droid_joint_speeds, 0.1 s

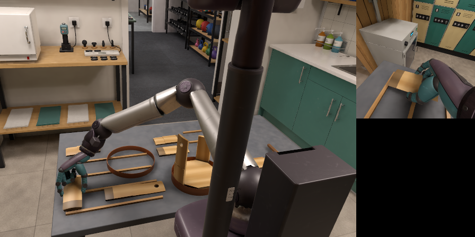R joints -11 67 48 75 4 45 -49, 389 461 27, -48 2 -88, 2 100 1, 35, tips 15 12 124, 15 79 125, 6 44 63, -10 41 57, -21 41 52. Torso joints 669. Base. Camera -414 386 729, 83 -30 -47, -30 -95 7

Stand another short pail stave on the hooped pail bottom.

[-0.05, -0.60, -0.28, 0.34, 0.00, -0.17, 0.65, 0.79, 0.000, 0.000, 0.000, 0.000, 0.000, 0.000, 0.000, 0.000, 0.000, 0.000, 0.000, 0.000, 0.000, 0.000, 0.000, -0.001, 0.000, 0.000, 0.00]
